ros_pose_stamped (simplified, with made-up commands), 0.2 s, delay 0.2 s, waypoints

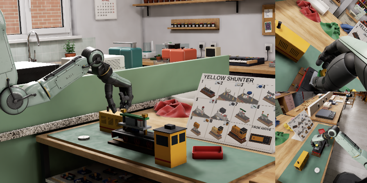R 568 -158 161, 5 -2 -100, 99 -16 6, 31, tips 19 32 148, 31 81 150, 8 84 151, -13 49 79. Camera -828 -1331 532, 78 60 -17, 60 -80 -4
pose: {position: {x: 0.5680, y: -0.1577, z: 0.1614}, orientation: {x: 0.762, y: 0.647, z: 0.015, w: 0.025}}
gripper: {position: 0.0311}
thumb: {thumb_x: 0.0194, thumb_y: 0.0321, thumb_z: 0.1484}
index: {index_x: 0.0308, index_y: 0.0807, index_z: 0.1499}
middle: {middle_x: 0.0077, middle_y: 0.0839, middle_z: 0.1505}
ring: {ring_x: -0.0134, ring_y: 0.0485, ring_z: 0.0795}

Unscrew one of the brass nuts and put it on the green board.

pose: {position: {x: 0.5841, y: -0.1787, z: 0.1614}, orientation: {x: 0.760, y: 0.649, z: 0.016, w: 0.025}}
gripper: {position: 0.0290}
thumb: {thumb_x: 0.0195, thumb_y: 0.0319, thumb_z: 0.1485}
index: {index_x: 0.0308, index_y: 0.0809, index_z: 0.1500}
middle: {middle_x: 0.0080, middle_y: 0.0805, middle_z: 0.1498}
ring: {ring_x: -0.0134, ring_y: 0.0484, ring_z: 0.0790}
